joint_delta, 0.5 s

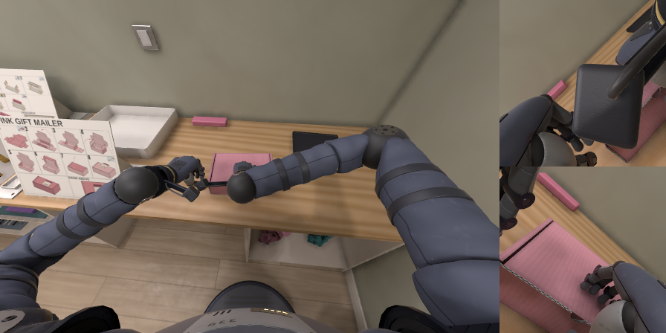R joints 85 13 -106 114 33 -90 109, 482 31 880, 17 0 -98, 98 0 17, 57, tips 15 22 124, 21 93 125, 4 95 125, -13 87 121, -27 84 111. L joints 29 53 -37 140 29 -77 45, 458 168 932, 23 -6 -97, -93 29 -23, 7, tips 15 -36 125, 21 -57 126, 4 -58 125, -13 -58 121, -28 -60 110. Torso joints 662. Base. Head 0 49. Camera 129 0 1371, 66 0 -75, 0 -100 0

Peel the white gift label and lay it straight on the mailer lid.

R493499496495493504501496t500500500i500494500m500497501r500500500l499504499 L535494505482567472479501t500500500i500500500r500499500 B500500500
